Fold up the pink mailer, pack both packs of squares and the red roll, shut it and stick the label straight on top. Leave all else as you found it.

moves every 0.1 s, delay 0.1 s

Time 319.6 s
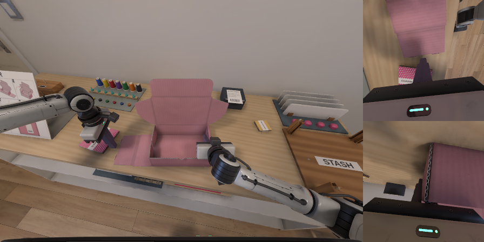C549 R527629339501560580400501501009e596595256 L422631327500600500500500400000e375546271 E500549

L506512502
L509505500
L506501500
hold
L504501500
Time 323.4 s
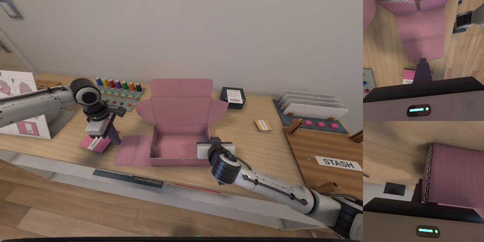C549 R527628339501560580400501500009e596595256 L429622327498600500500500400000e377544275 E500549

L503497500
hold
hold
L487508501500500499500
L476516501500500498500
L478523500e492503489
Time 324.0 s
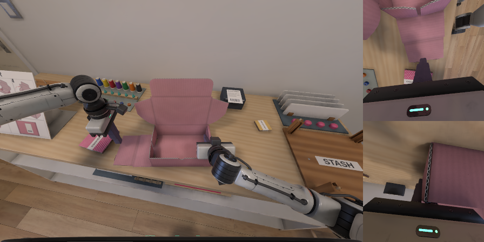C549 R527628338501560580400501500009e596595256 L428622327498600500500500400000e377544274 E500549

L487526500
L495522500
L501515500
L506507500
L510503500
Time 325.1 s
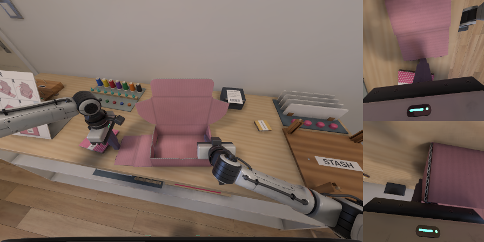C549 R528629339501560580400501500009e596594256 L424634327498600500500500400000e377547273 E500549

L506495500
L506494500
L506492500
L506492500
L506494500
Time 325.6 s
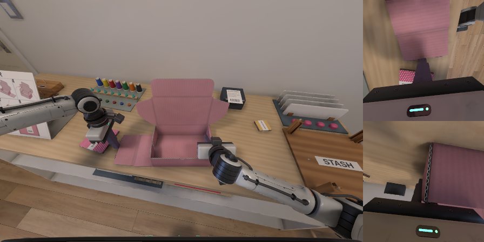C549 R528629339501560580400501500009e597594256 L424631327498600500500500400000e376546273 E500549

hold
hold
hold
L506494500
L507489500
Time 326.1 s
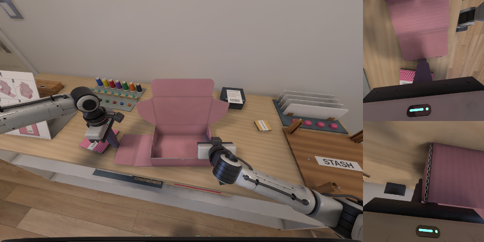C549 R528629339501560580400501500009e597594256 L424630327498600500500500400000e376546273 E500549

L509485500
L511485500
L513485500
L515486500
L515487500
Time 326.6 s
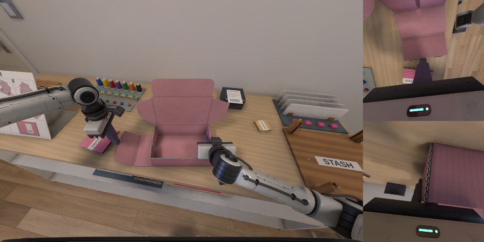C549 R528629339501560580400501500009e597594256 L428622327498600500500500400000e377544274 E500549

L511491499
L494500499500500500500
L477510500e492499490
L476522500500500500500e493501491
L485529501e498507496
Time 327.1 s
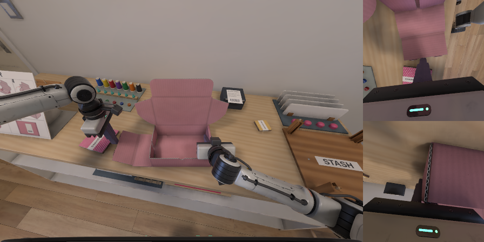C549 R527629339501560580400501500009e596595256 L424623327499600500500500400000e376543273 E500549

L496528501
L502521500
L505510500
L506501500
L505499500
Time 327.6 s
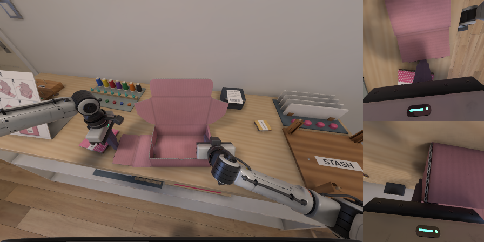C549 R527629339501560580400501500009e596595256 L424633327498600500500500400000e376547273 E500549

hold
L503500500
hold
L503498500
L505490500
L508481500500500497500
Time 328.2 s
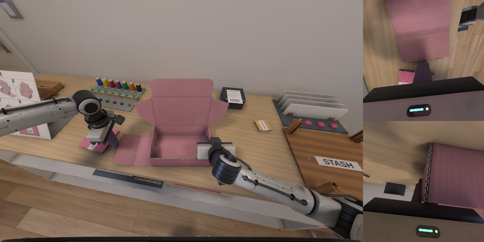C549 R528629339501560580400501500009e596595256 L424633327498600500500500400000e376547273 E500549

L512477500500500494500
L514478499500500491500
L516483499500500487500
R499501501501500500500 L518489500500501483500
L519497500500501480500
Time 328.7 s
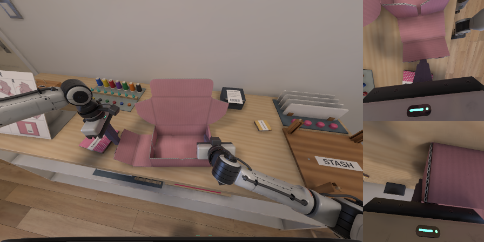C549 R527629339501560580400501500009e596595256 L430622327514599500500500400000e373545269 E500549

L520505500500500479500
L519513500502499480500
L516518500505498483500
L510519501506497487500
L507516501508497491500
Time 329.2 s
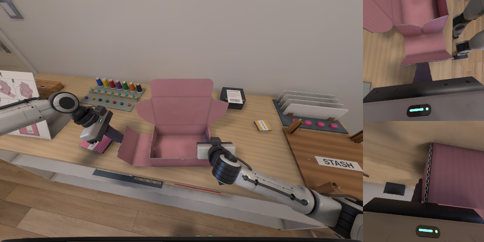C549 R527629339500560580400501500009e596595256 L439626327545589504501504400000e370549262 E500549

R498501500 L507505501515502498500
L506487502524509506500
L506479503533517513500
L508480505538523517500
L509483506537524519500
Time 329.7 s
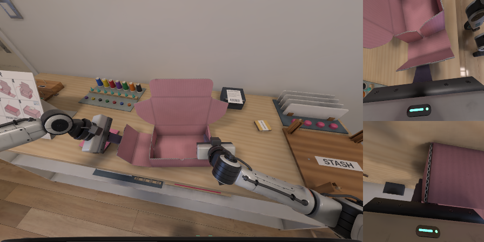C549 R527628339500559581400500499009e596595256 L442625328546584529488539408000e365548253 E500549

L511484505535522519540
L511487504534520519540e498510488
L511489503534519520540e500520485
L508493503532517519540e501523483
L506496504530514515540
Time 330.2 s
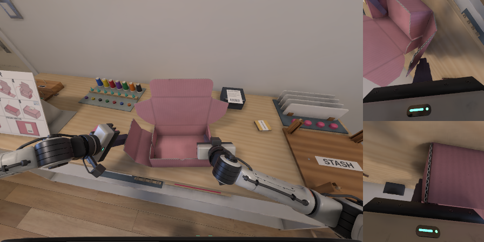C549 R527629339500559580400501499009e597594255 L448617330537566565439570463008e363552245 E500549

L506498505524510508525
L507501506515505497500
L511502507507503492500
L519499508
L525494511500500501500
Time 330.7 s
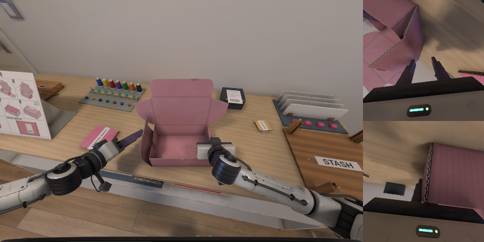C549 R527629339501559580400501500009e596595256 L452616332544541580431572500055e365561239 E500549

L528492512500500508500
L527492511500500514500e518512538
L525494509499500518500
L522497506499500522500
L517502502499500524500
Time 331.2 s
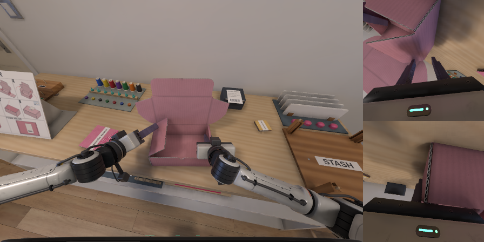C549 R528629339502559581400501501009e596595256 L467611338535549580418557501055e376570259 E500549

L511505500499500525495
L506508499499499525500
R499501500 L503510500500499524489e531507529
L500512500500500524500
L501512500499500519493
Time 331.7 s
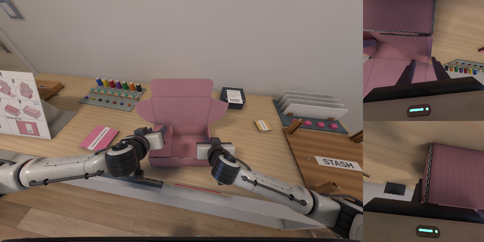C549 R527629339501559581400501501009e596595256 L472614338511559580402519500047e390575273 E500549

L500515500499500510500
R499501500 L499519500499501503500
L496524500
L493526500498500500500
L488525500496499501500e494499495
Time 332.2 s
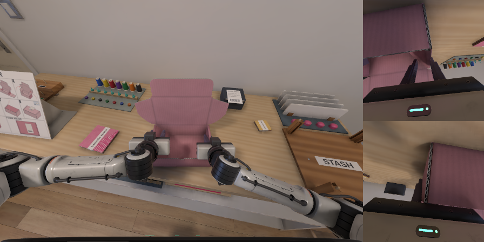C549 R527629339501559581400501501009e596595256 L471621338501560580400500501040e396578276 E500549

R500501501 L487520500495499501460e494496498
L493510501497500501500e496498499
L495505500
hold
hold
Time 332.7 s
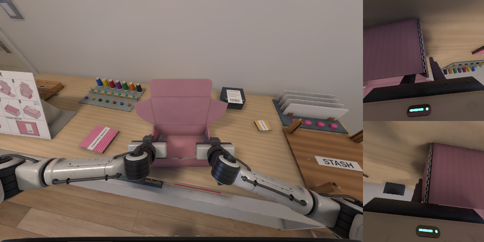C549 R527628339500559581400500500009e596595256 L468628338500563577400499501041e394577275 E500549

hold
L499504501
L501504500
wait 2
L499502502502500503506
L498501503504500504500
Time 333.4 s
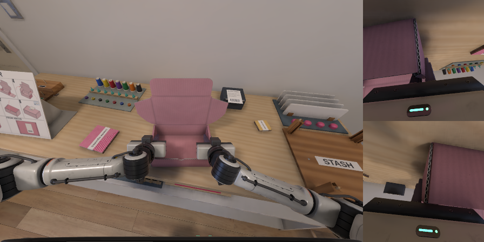C549 R527628339501559581400501500009e596595256 L467628339500563577400499501009e393577274 E500549

L498505503504500505500
L497511503
L497516503505499505500
L497520503506499505525
L497521503505499504500
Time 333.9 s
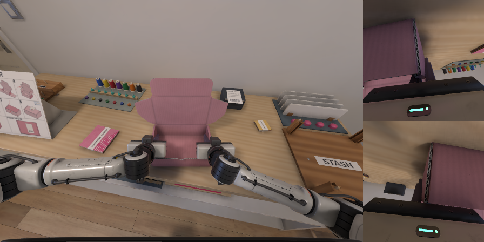C549 R527629339501559581400501501009e596595256 L467628339500562578400498502009e394578275 E500549

hold
hold
L497512505506498503500
L495510505508499507500
L493509506509499510500
